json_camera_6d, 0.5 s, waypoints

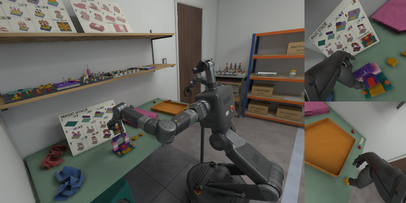R 390 -65 1586, 9 93 34, -72 -17 67, 44, tips 15 17 125, 24 76 125, 6 76 125, -10 40 66, -21 39 60. L -236 209 1001, 10 94 34, 75 15 -65, 60, tips 15 3 125, 19 -97 126, 5 -46 94, -10 -41 65, -22 -40 58. Base. Camera 648, -9 -94 -34
{"right": {"position": [0.390, -0.065, 1.586], "rotation": [-0.686, 0.310, -0.658, -0.722, -0.173, 0.670], "gripper": 0.044, "thumb": [0.015, 0.017, 0.125], "index": [0.024, 0.076, 0.125], "middle": [0.006, 0.076, 0.125], "ring": [-0.010, 0.040, 0.066], "little": [-0.021, 0.039, 0.060]}, "left": {"position": [-0.236, 0.209, 1.001], "rotation": [0.659, -0.314, 0.684, 0.746, 0.154, -0.648], "gripper": 0.060, "thumb": [0.015, 0.003, 0.125], "index": [0.019, -0.097, 0.126], "middle": [0.005, -0.046, 0.094], "ring": [-0.010, -0.041, 0.065], "little": [-0.022, -0.040, 0.058]}, "base": [0.000, 0.000, 0.000]}

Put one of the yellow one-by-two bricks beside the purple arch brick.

{"right": {"position": [0.390, -0.065, 1.586], "rotation": [-0.686, 0.310, -0.659, -0.722, -0.173, 0.670], "gripper": 0.044, "thumb": [0.015, 0.017, 0.125], "index": [0.023, 0.076, 0.125], "middle": [0.006, 0.076, 0.125], "ring": [-0.010, 0.040, 0.066], "little": [-0.021, 0.039, 0.059]}, "left": {"position": [-0.236, 0.209, 1.000], "rotation": [0.659, -0.314, 0.684, 0.746, 0.154, -0.648], "gripper": 0.070, "thumb": [0.015, 0.013, 0.124], "index": [0.016, -0.106, 0.124], "middle": [0.006, -0.044, 0.075], "ring": [-0.010, -0.041, 0.065], "little": [-0.021, -0.039, 0.059]}, "base": [0.000, 0.000, 0.000]}
